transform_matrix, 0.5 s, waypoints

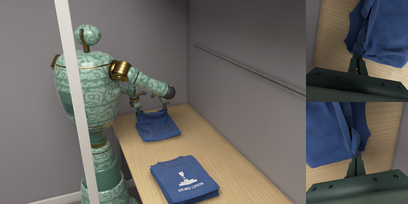R 480 -295 146, 25 7 -96, 67 70 23, 3. L 337 -147 149, 32 0 -95, -67 -70 -23, 4. Base. Camera -1290 -1130 1072, 81 43 -41, 45 -89 -4
right matrix: -0.695 0.673 0.255 0.480 0.707 0.703 0.073 -0.295 -0.130 0.231 -0.964 0.146; gripper: 0.003
left matrix: 0.665 -0.674 0.322 0.337 -0.711 -0.703 -0.001 -0.147 0.227 -0.228 -0.947 0.149; gripper: 0.004
base: 0.000 0.000 0.000

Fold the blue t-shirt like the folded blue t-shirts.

right matrix: -0.703 0.664 0.254 0.481 0.700 0.710 0.078 -0.296 -0.129 0.233 -0.964 0.110; gripper: 0.001
left matrix: 0.669 -0.667 0.327 0.338 -0.706 -0.708 0.000 -0.147 0.231 -0.231 -0.945 0.113; gripper: 0.000
